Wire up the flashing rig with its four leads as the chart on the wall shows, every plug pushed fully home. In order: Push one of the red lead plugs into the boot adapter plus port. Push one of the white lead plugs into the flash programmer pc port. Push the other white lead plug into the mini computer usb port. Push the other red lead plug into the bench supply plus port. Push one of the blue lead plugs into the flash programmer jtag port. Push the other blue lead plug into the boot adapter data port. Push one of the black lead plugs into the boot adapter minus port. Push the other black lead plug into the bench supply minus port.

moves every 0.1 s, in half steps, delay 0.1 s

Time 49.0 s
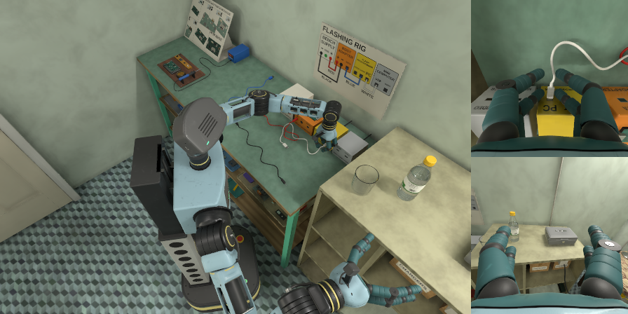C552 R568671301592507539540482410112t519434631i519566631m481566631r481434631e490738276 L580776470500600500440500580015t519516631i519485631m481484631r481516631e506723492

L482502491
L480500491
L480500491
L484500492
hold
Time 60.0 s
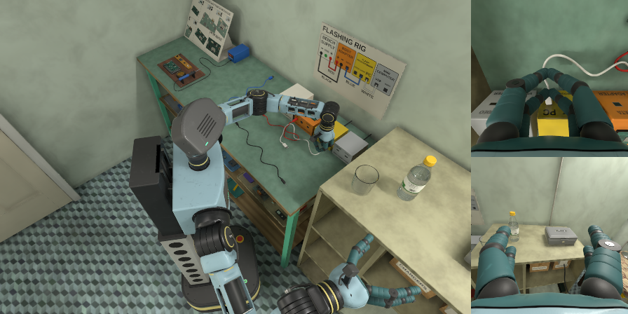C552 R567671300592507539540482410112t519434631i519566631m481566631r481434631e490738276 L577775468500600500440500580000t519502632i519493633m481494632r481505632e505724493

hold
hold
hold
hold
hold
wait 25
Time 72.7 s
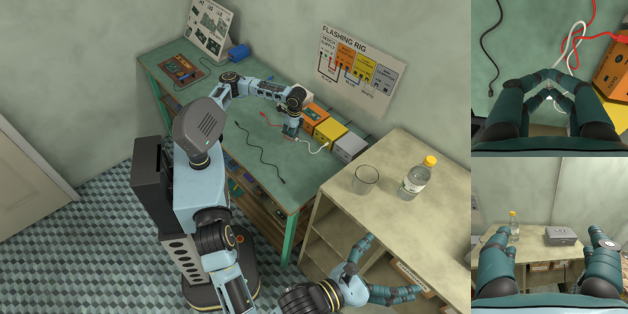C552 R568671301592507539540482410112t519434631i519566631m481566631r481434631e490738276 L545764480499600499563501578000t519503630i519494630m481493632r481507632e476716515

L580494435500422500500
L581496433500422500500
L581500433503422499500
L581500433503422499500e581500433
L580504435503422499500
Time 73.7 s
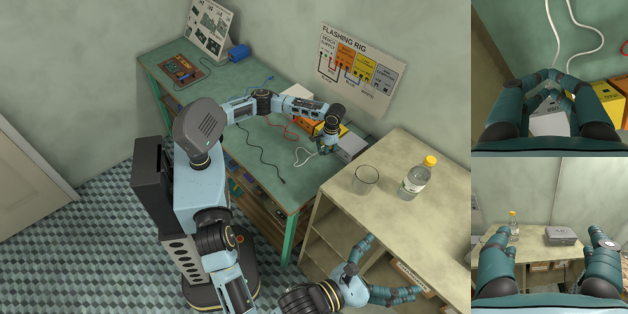C552 R568671301592507539540482410112t519434631i519566631m481566631r481434631e490738276 L578766454498600500463500593000t519503630i519494630m481493632r481507632e509720489

L530536504499458497500
L521532512499470497500
L512524513499480497500
L507514509
hold
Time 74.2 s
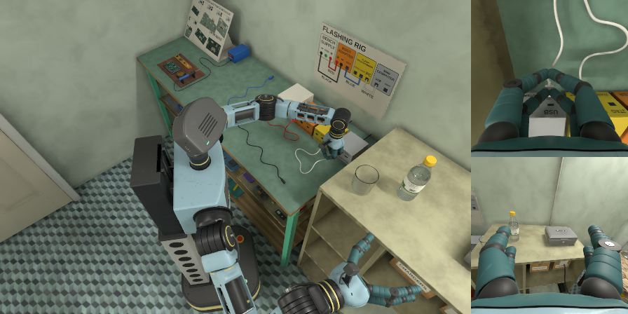C552 R568671301592507539540482410112t519434631i519566631m481566631r481434631e490738276 L583772455498600499441500581000t519503630i519494630m481493632r481507632e512722482

L499502504501498498500
hold
hold
hold
L501498503
L502498505
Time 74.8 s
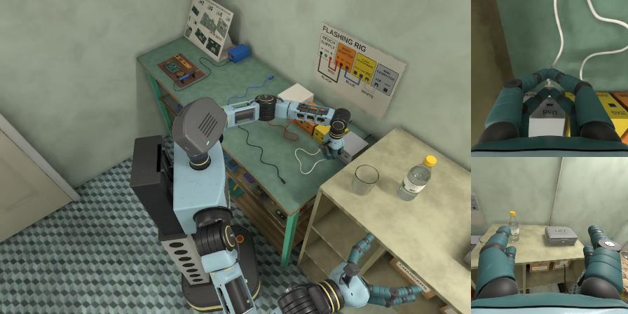C552 R568671301592507539540482410112t519434631i519566631m481566631r481434631e490738276 L584773455499600499440500580000t519503630i519494630m481493632r481507632e512722482

L506498508501500498500
L507498511
L509498512
L509498512
L509498512
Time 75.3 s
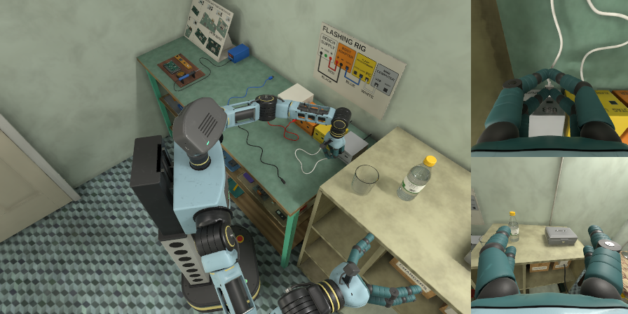C552 R568671301592507539540482410112t519434631i519566631m481566631r481434631e490738276 L585773456499600499440500580000t519503630i519494630m481493632r481507632e513722481

L511498512
L512498513
L514500514
L514500514
L514500514
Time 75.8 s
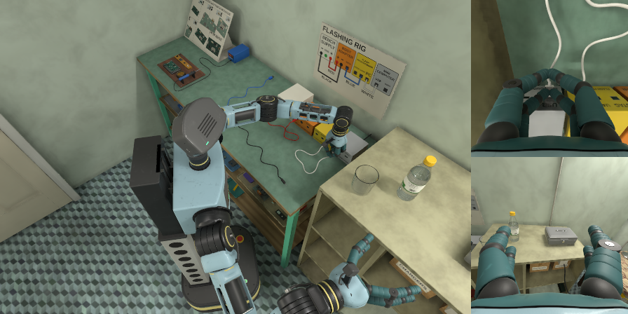C552 R567671300592507539540482410112t519434631i519566631m481566631r481434631e490738276 L587773458499600499440500580000t519503630i519494630m481493632r481507632e514721479

hold
Lm500533477
hold
hold
hold
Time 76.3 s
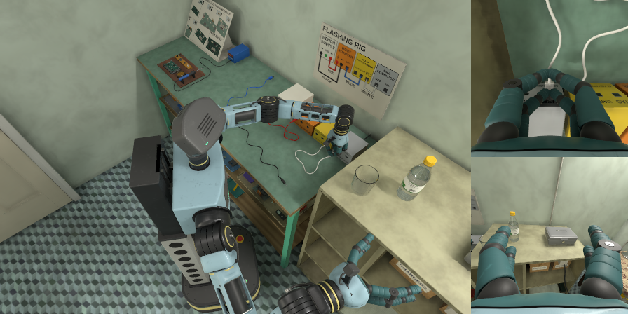C552 R568671301592507539540482410112t519434631i519566631m481566631r481434631e490738276 L589773459499600499440500580000t519503630i519494630m481493632r481507632e515720478

hold
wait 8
L497498501
L496498501t499481488i500528481
L496498501500500500500t499488493i500520488m500523485r500476485
Lt500504499i500502497m500504495r500495495
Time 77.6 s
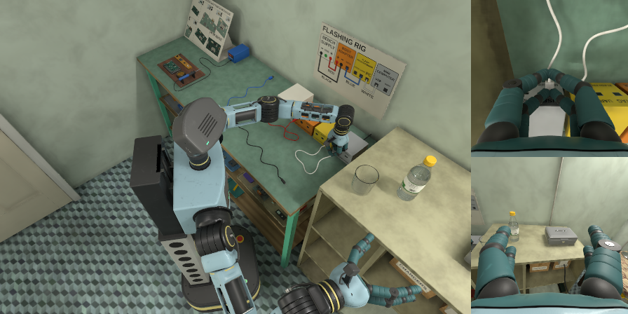C552 R568671301592507539540482410112t519434631i519566631m481566631r481434631e490738276 L589773459499600499440500580000t519503630i519494630m481493632r481507632e515720478

Lt500514501i500489501m500489499r500510499
Lt500514501i500487501m500487499r500513499
Lm500487501r500513501
Lm500494501r500506501
hold
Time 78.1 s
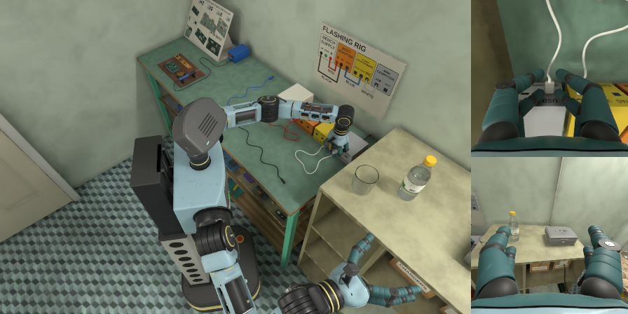C552 R568671301592507539540482410112t519434631i519566631m481566631r481434631e490738276 L589772459499600499440500580018t519518631i519483631m481482631r481518631e515720478

L497500501
L492504497
L487510493
L484516492501500498500
L482518491
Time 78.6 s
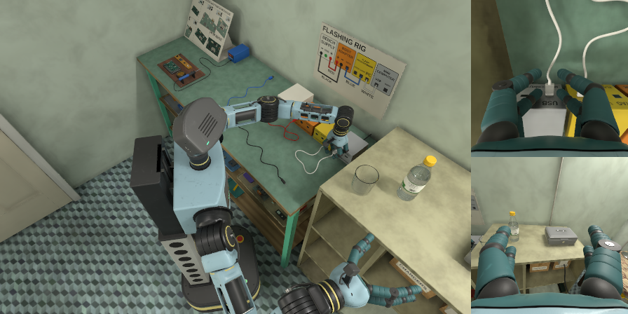C552 R568671301592507539540482410112t519434631i519566631m481566631r481434631e490738276 L588773459499600499440500580022t519519631i519481631m481480631r481520631e515721479

hold
hold
hold
Lt500496500i500505500m500505500r500494500
hold
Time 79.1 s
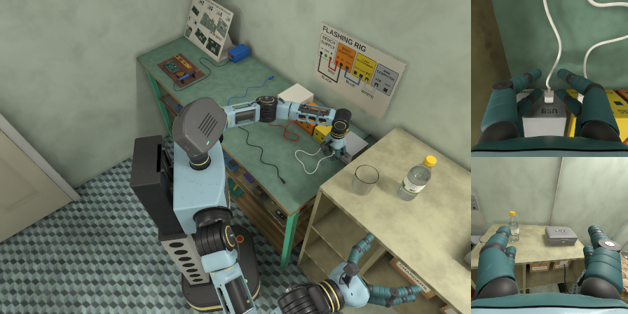C552 R568671301592507539540482410112t519434631i519566631m481566631r481434631e490738276 L587776458500600500440500580022t519519631i519481631m481481631r481519631e513723480

Lt500496500m500505500r500494500
Lt500496500i500505500m500506500r500494500
Lt500496500i500505500m500501499r500499499
Lt500496500i500505500m500500499
Lt500496500i500505500m500500499
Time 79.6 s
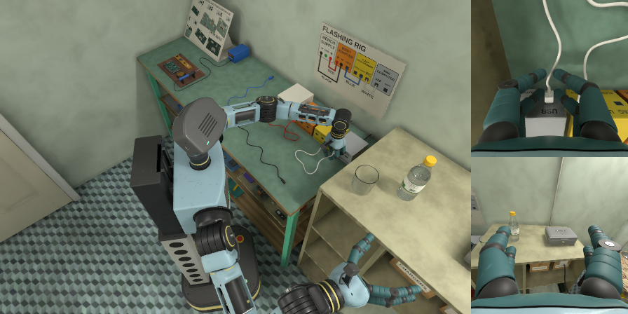C552 R568671301592507539540482410112t519434631i519566631m481566631r481434631e490738276 L587776458500600500440500580008t519512631i519488631m481485632r481515632e513723480

Lt500495500i500505500
Lt500495500i500505500
Lt500495500i500506500
Lt500494499i500507499r500499500
L499500504t500493499i500503499r500499500
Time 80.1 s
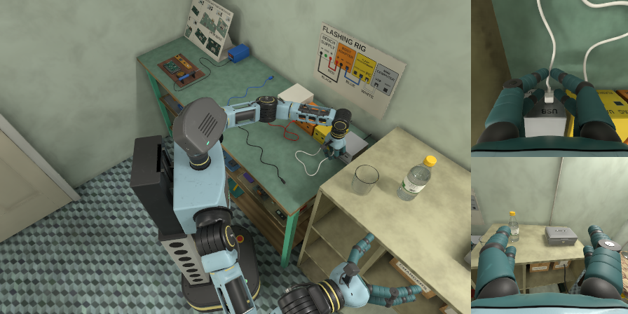C552 R568671301592507539540482410112t519434631i519566631m481566631r481434631e490738276 L587776457500600500440500580001t519508632i519491633m481484631r481515631e513723480

L502500505t500493497i500510496m500507498r500493498
L507500509t500485492i500523488m500520492r500480492
L509498510t500477486i500534478m500530483r500470483
L512498513t500475485i500536475m500532481r500468481
L512500515
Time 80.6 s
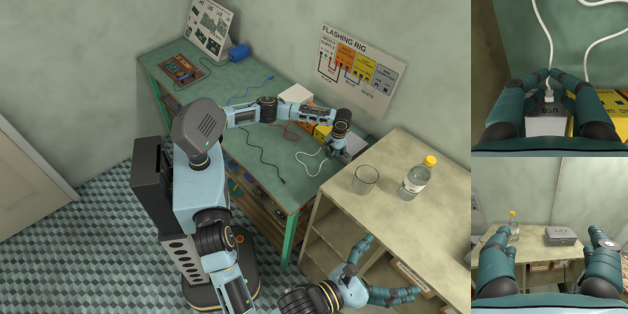C552 R567671300592507539540482410112t519434631i519566631m481566631r481434631e490738276 L587776458500600499440500580000t519507632i519492632m481487630r481513631e514722479

L512500513
hold
hold
hold
hold
L501498504t500479487i500531479m500528484r500472483
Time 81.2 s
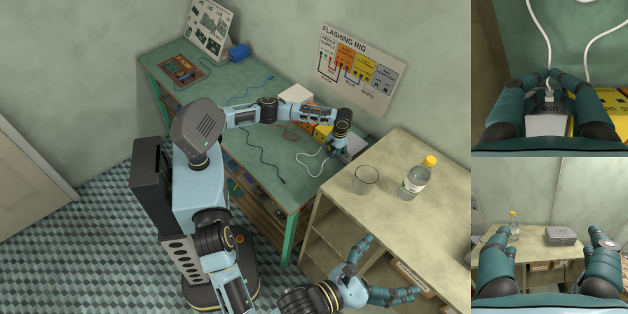C552 R567671300592507539540482410112t519434631i519566631m481566631r481434631e490738276 L588776458499600499440500580000t519507632i519493632m481487630r481513631e515722478

L497498501t500492494i500515490m500515493r500485492
L497498501t500508498i500495498m500499499r500501499
Lt500512499i500487499m500492500r500507500
L497494501t499513500i500485500m500492500r500508500
L494486498i500489501m500493501r500507501
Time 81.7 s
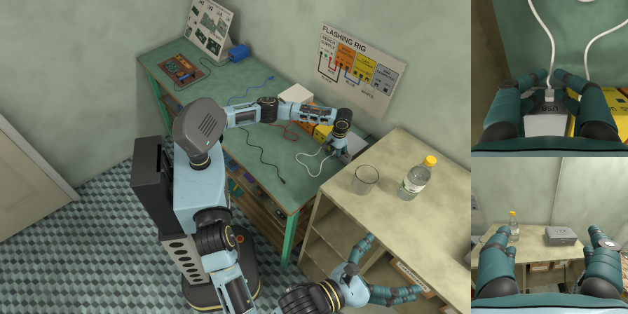C552 R568671301592507539540482410112t519434631i519566631m481566631r481434631e490738276 L588776459500600500440500580014t519516630i519486630m481483630r481517631e514722479

L487474493t500503501i500496501m500497501r500503501
L481462493500498500500t500499500r500500501
L467454503500492500500t500495499i500509498m500509498r500491498
L452452521500482500500t500497500i500503500m500503500r500496500
L428462553500468500500t500493498i500513496m500512496r500487496e451494580
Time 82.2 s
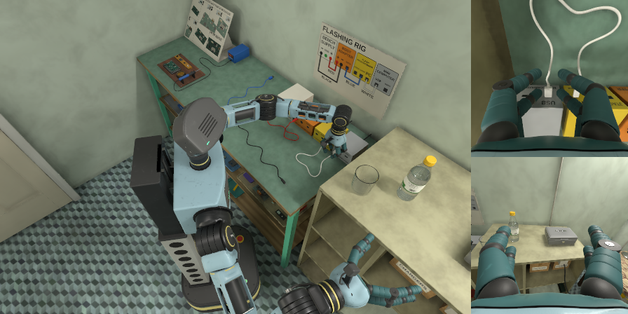C552 R568671300592507539540482410112t519434631i519566631m481566631r481434631e490738276 L585769458500600500438500578020t518519630i519483631m481482630r481518631e513721482

L411474583499454502500t500501500i500499500m500499500r500500501
L396486608497444503500t500501501i500497501m500498501r500503501
L387494622497438503500
L385498627497436503500
L383500628497434503500
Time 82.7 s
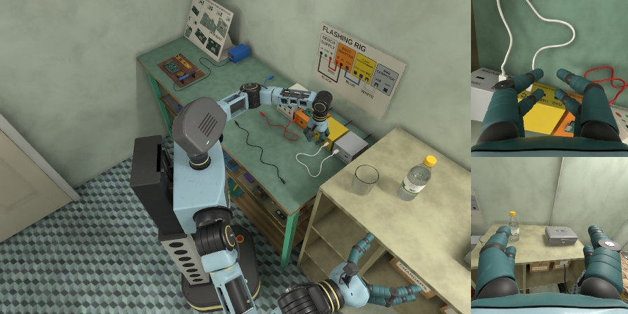C552 R568671301592507539540482410112t519434631i519566631m481566631r481434631e490738276 L567765476501600499416501554019t518518631i519483631m481483631r481517631e498721501

L383500628497432503500
L383498628499432504500
L385498629499432504500
L385498629499434504500
L385500627497434501500
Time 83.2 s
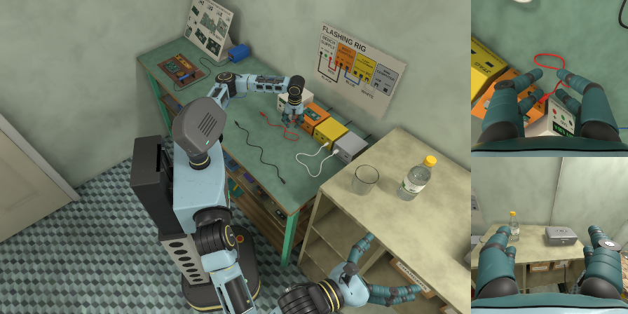C552 R568671301592507539540482410112t519434631i519566631m481566631r481434631e490738276 L545765501501600498401501510020t518518631i519482631m481483631r481518631e472717516

L387504623497434501500
L396514614497434501500
L407528601499434502500
L423544585500436500500
L437554571500440500500
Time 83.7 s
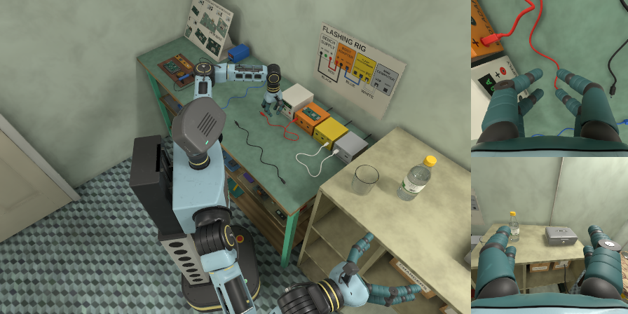C552 R568671301592507539540482410112t519434631i519566631m481566631r481434631e490738276 L524768524502600497406500465020t518518631i519482631m481483631r481518631e449706519

L452552553500452500500
L466540537500464500500e484498498
L478524520
hold
hold
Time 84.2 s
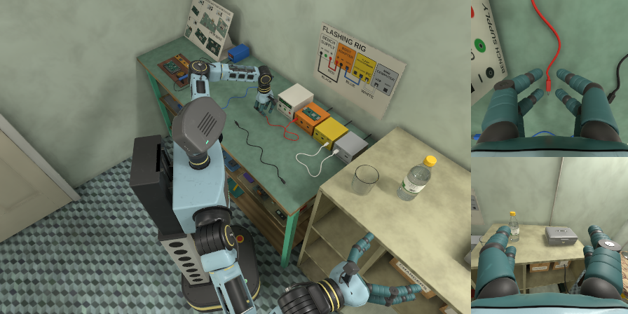C552 R568671301592507539540482410112t519434631i519566631m481566631r481434631e490738276 L516777533503600497420500440020t518518631i519482631m481483631r481518631e443702518

L498500499
hold
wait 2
L500510500
L503520499500502500500
L503530499
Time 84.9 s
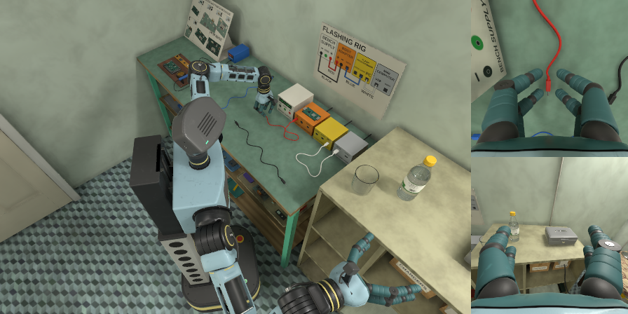C552 R568671301592507539540482410112t519434631i519566631m481566631r481434631e490738276 L516778534503600497420500440020t518518631i519482631m481483631r481518631e442703518

L503536499500504500500
L501532498
L498524499500502500500t500495500i500505500m500505500r500495500
hold
L498506499t500495500i500505500m500505500r500494500
